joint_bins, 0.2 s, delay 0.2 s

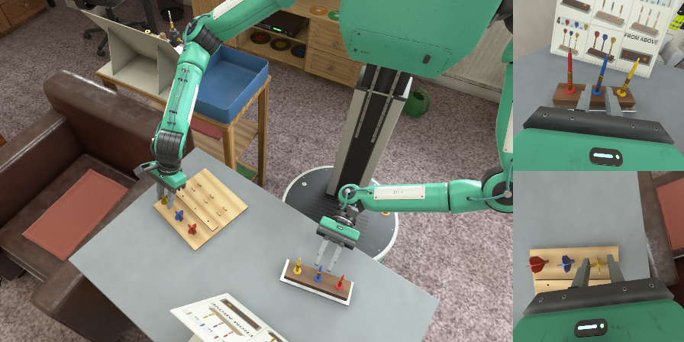R joints 9 53 -27 87 42 -57 34, 548 -518 59, 34 -9 -94, -27 -96 -1, 33. L joints 40 16 -103 82 -41 -74 -66, 561 -3 63, 96 -9 -26, -10 -100 0, 26. Torso joints 842. Base. Camera 992 -23 1012, -55 -23 -80, -39 92 0

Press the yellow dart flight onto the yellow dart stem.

128 128 128 128 128 128 128 55 128 128 128 128 128 128 128 59 128 128 128 128
